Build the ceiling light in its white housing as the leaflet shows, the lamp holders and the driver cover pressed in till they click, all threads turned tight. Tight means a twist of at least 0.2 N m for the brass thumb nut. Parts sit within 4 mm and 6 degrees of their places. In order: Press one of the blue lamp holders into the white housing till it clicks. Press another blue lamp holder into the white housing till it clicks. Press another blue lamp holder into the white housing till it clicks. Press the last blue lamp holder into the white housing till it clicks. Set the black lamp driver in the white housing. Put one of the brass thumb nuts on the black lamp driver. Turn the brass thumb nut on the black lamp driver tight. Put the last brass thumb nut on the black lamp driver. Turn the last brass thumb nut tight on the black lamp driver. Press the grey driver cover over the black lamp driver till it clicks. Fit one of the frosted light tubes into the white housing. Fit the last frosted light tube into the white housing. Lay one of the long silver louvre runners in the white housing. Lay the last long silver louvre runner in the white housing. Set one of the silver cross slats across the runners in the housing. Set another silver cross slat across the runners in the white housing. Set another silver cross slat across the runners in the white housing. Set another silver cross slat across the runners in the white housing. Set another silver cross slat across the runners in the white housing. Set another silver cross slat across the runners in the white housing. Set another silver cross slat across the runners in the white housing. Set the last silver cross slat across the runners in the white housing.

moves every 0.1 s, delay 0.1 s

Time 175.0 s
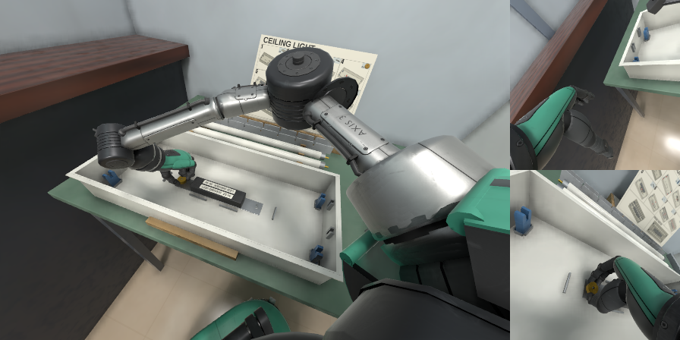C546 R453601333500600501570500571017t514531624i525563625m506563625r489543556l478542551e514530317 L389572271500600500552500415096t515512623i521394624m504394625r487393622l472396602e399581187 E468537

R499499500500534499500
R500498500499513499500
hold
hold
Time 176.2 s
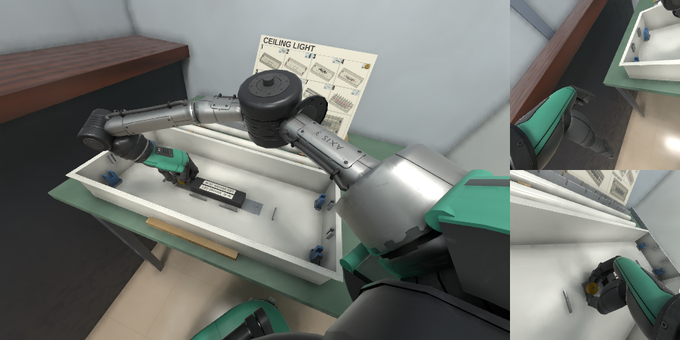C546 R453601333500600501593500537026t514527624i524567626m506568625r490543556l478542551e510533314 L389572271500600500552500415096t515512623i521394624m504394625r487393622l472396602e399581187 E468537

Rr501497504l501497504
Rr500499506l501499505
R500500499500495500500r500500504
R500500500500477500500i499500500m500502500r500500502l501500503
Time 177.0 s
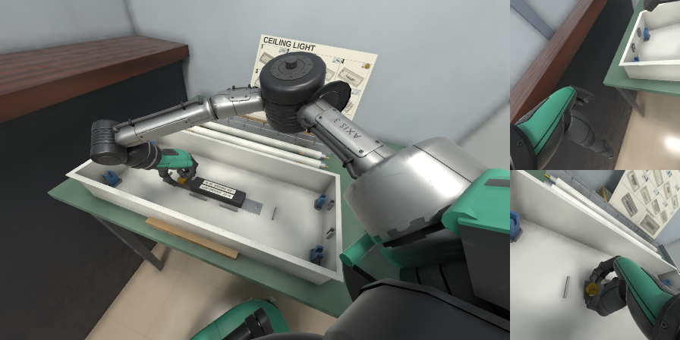C546 R453601333500600501546499589032t514524624i523570626m507571625r490541565l478539559e521525320 L389572271500600500552500415096t515512623i521394624m504394625r487393622l472396602e399581187 E468537

R500499500499447500500
R501499500499447500500
R501500500500451501500e541491507
R501500500500470501500
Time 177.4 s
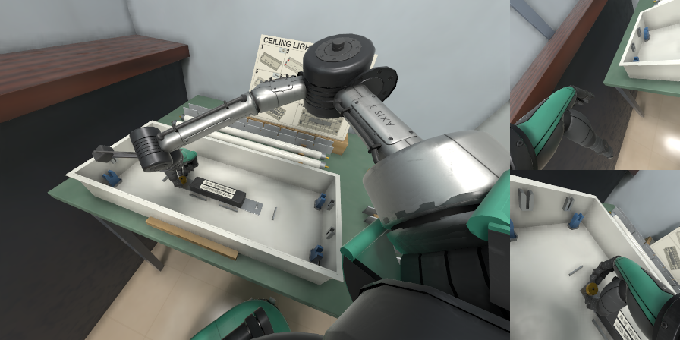C546 R453601333501600501473499596032t514524624i523570626m507571625r490541566l479539560e538520324 L389572271500600500552500415096t515512623i521394624m504394625r487393622l472396602e399581187 E468537

R500499500
hold
hold
hold
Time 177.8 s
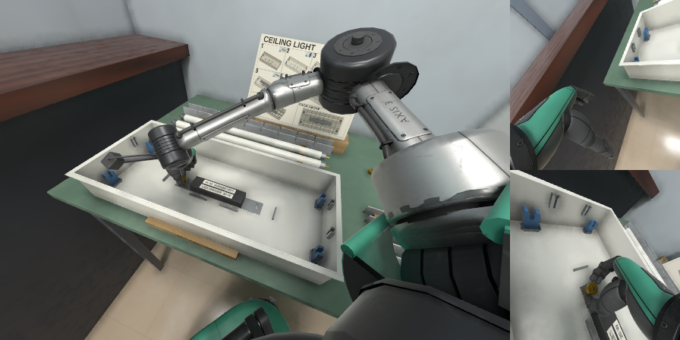C546 R453600333500600501464499593032t514524624i523570626m507571625r490541566l479539560e540520324 L389572271500600500552500415096t515512623i521394624m504394625r487393622l472396602e399581187 E468537

Rt501499501i500499500
R500500499t501505501i500495500m500495500
R500501499t500507500i500495500
R500501499500499500500t500506500i500494500m500495500
R500501500500502500500t500505500i500494500m500495500
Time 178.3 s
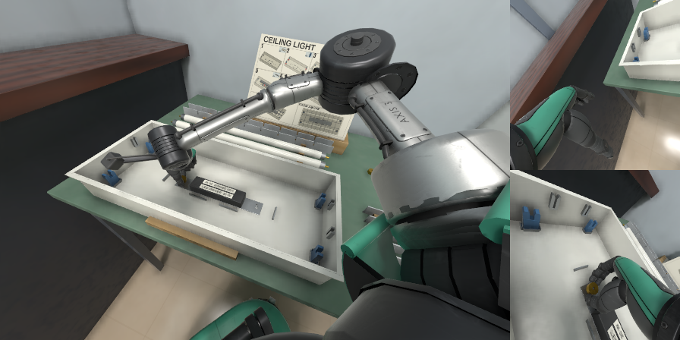C546 R453601332500600501464499593022t515529625i523565626m507566625r490541566l479539560e540520324 L389572271500600500552500415096t515512623i521394624m504394625r487393622l472396602e399581187 E468537

R500500500500519500500t500500499i500498500m500499500
R499500500500537500500t501508498i500497499m500497499r500500499l500500499
R499500500500547500500t502517495i499494498m499494497r500500497l501500497e462510493
R499500500500549500500t502521493i499491497m499490496
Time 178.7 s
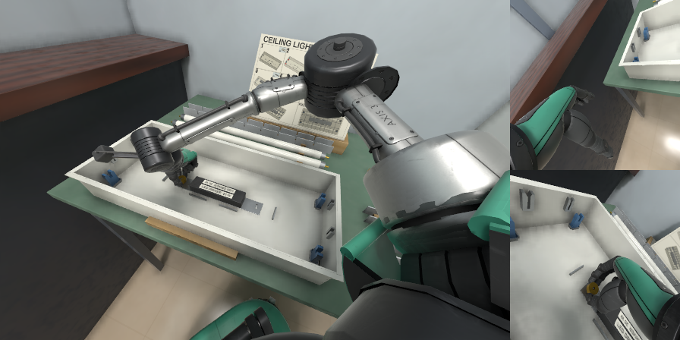C546 R453601333500600500507500600018t515531624i524562625m507565625r490541565l479539559e530523322 L389572271500600500552500415096t515512623i521394624m504394625r487393622l472396602e399581187 E468537

R500499500501549500500r500500497l501501497e463512489
R500499500501548499500t503520493i498490497m500488495r500500497l501500497
R500499500500548499500l501500498
R500499500500545500500r500500497l500500498e474515488
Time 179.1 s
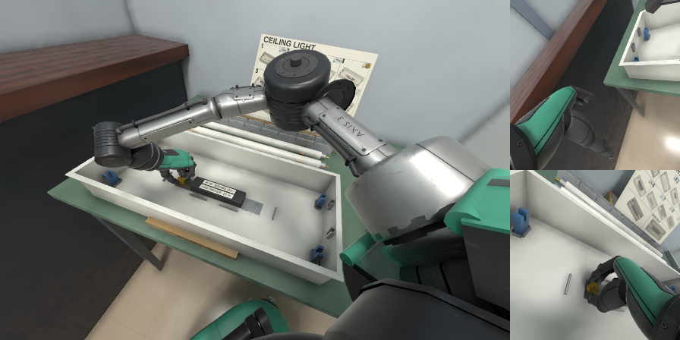C546 R453601333500600500570500571016t515532624i524562625m507565625r490540561l479539555e516529318 L389572271500600500552500415096t515512623i521394624m504394625r487393622l472396602e399581187 E468537

R500499499500529500500l500500498
Rt502516495i499492497m499489496r500501497l500500498
Rt503518494i499491497m499488495r500501497l500501498
Rt503519494
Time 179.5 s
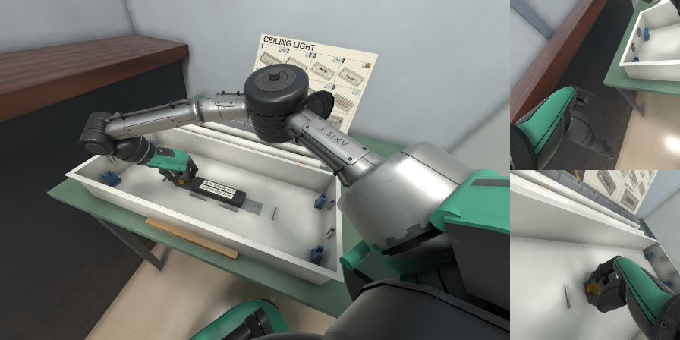C546 R453601333500600500586500551016t515532624i524562625m507565625r490541558l479540553e512531315 L389572271500600500552500415096t515512623i521394624m504394625r487393622l472396602e399581187 E468537

Rt502515496i499493498m499491497
Rt501505499i499498499m500497499r500500501l500499501
R500498499t500499500i500501500m500501500
Rt500498500
R500499499500500500500t500498500i500501500m500501500
Rt500498500i499502500m500502500
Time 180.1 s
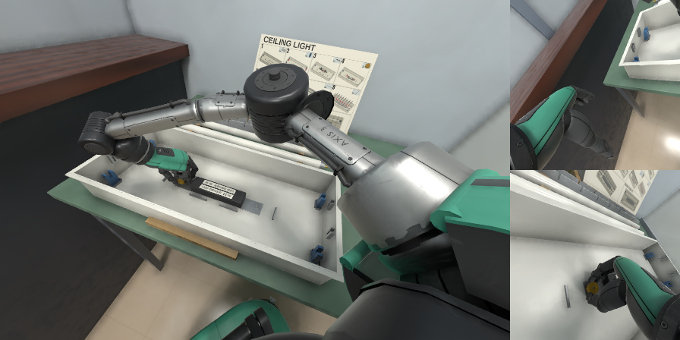C546 R453601333500600500586500551021t515530624i525564626m507568626r490541558l478539553e512531315 L389572271500600500552500415096t515512623i521394624m504394625r487393622l472396602e399581187 E468537

Rt500495500i499506500m500505500r500499501l501500501
Rt500495500i499506499m499504499r500500503l501499502
Rt500496500m499501499r500500504l500500505
Ri500501500r500500503l500500504
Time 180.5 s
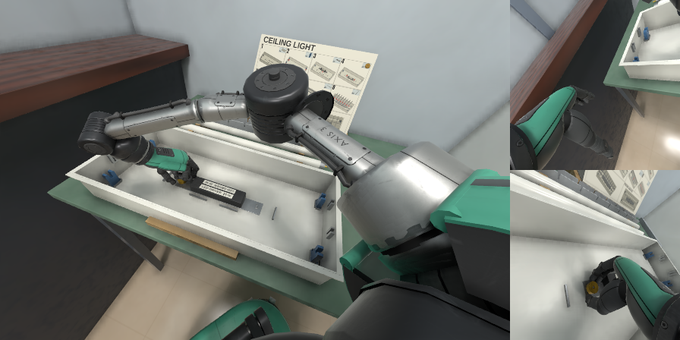C546 R453601333500600500586500551031t514525624i523570625m506572625r490541561l479539555e512531315 L389572271500600500552500415096t515512623i521394624m504394625r487393622l472396602e399581187 E468537

R501499500500497500500t501499500
R501499501500481500500m500499500r500500502l500500502
R501499501500463500500
R501499500500454500500t500499500r500500502e528483512
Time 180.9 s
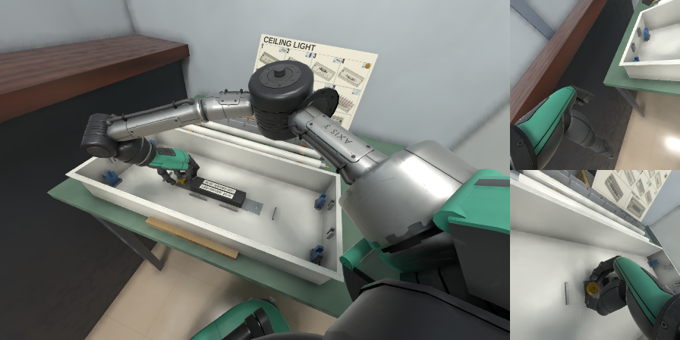C546 R453601333500600500570500572031t515524624i524570625m506570625r490541564l478539559e516529318 L389572271500600500552500415096t515512623i521394624m504394625r487393622l472396602e399581187 E468537

R501499499500453500500r500500502
R500499499499453500500e533483510
R500500500499456500500
R501500500500472501500
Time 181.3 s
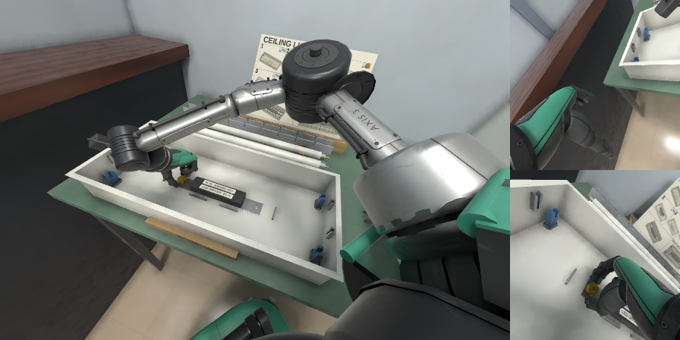C546 R453601333500600500510500600032t515524624i524570625m506570625r490541565l478539559e529523322 L389572271500600500552500415096t515512623i521394624m504394625r487393622l472396602e399581187 E468537

R501500499500489501500
hold
hold
hold
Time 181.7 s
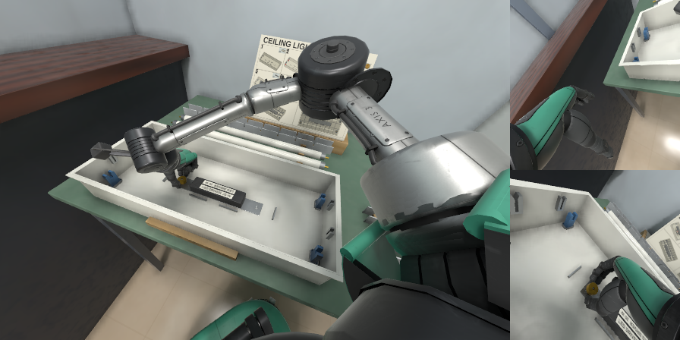C546 R453601333500600500500500600032t515524624i524570625m506570625r490541566l478539559e532522323 L389572271500600500552500415096t515512623i521394624m504394625r487393622l472396602e399581187 E468537

hold
R501500500t500502500i500497500m500498500
R501501500t500508500i500492500m500492500
Rt500503500i500498500m500499500
R500501500t501517496i499492498m500492498r500500499l501500499
